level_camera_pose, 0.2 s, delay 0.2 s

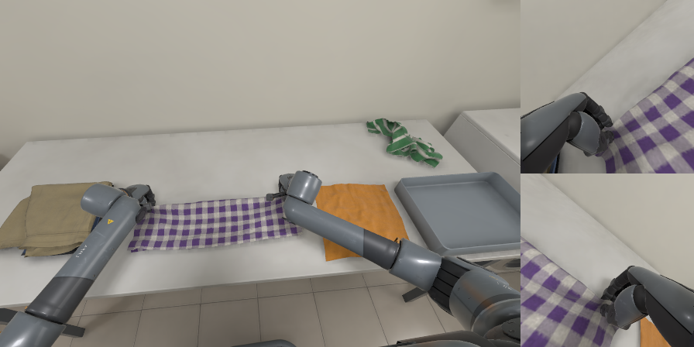R 86 650 460, -1 100 0, -9 0 100, 0, tips 17 44 121, 25 59 124, 6 59 124, -13 54 121. L -374 650 415, -2 100 -1, 8 -1 -100, 0, tips 17 -44 121, 24 -58 125, 6 -56 124, -13 -52 121. Base. Head -7 49. Camera 1488, 0 75 66, 100 0 0
R521662365499600500491500600000t500500500i500500500m500500500r500500500 L406662354498600499508499400000t500500500i500500500m500500500r500500500 B500500500 E500500

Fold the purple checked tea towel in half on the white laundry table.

R521665368499600501491499600000t503520491i499485494m500493497 L406665357498600499508499400000t503481491i499515494m500506497
